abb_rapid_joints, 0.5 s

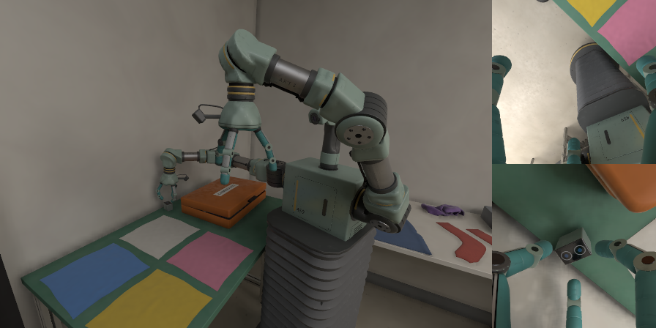R joints 80 90 -78 66 -128 106 88, 325 -747 75, 4 -9 -99, 82 57 -2, 56, tips 0 -36 146, 31 18 147, -31 18 146. L joints 141 0 -108 50 -95 143 -95, 453 0 466, 0 0 -100, 0 -100 0, 142, tips 0 82 147, 71 -41 147, -71 -41 147. Torso joints 331. Base. Camera 777 383 622, -64 -71 -28, -75 66 4
T_ROB_R: MoveAbsJ [79.8,89.8,-78.0,65.9,-128.3,105.7,88.1], vmax, fine, tool0;
T_ROB_R: g_MoveTo 55.7;
T_ROB_R: Set_thumb [0.0,-36.2,146.3];
T_ROB_R: Set_index [30.8,17.7,146.6];
T_ROB_R: Set_middle [-31.0,18.0,146.3];
T_ROB_L: MoveAbsJ [141.4,0.0,-108.5,50.2,-95.2,142.8,-95.0], vmax, fine, tool0;
T_ROB_L: g_MoveTo 142.1;
T_ROB_L: Set_thumb [0.0,82.0,146.6];
T_ROB_L: Set_index [71.1,-41.0,146.5];
T_ROB_L: Set_middle [-71.1,-41.0,146.5];
Set_torso [331.2];
Set_base [0.0,0.0,0.0];

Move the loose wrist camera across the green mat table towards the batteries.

T_ROB_R: MoveAbsJ [76.2,89.2,-80.2,64.9,-122.7,98.4,91.3], vmax, fine, tool0;
T_ROB_R: Set_thumb [0.0,-36.1,146.3];
T_ROB_R: Set_index [31.0,17.7,146.5];
T_ROB_R: Set_middle [-30.6,17.5,146.6];
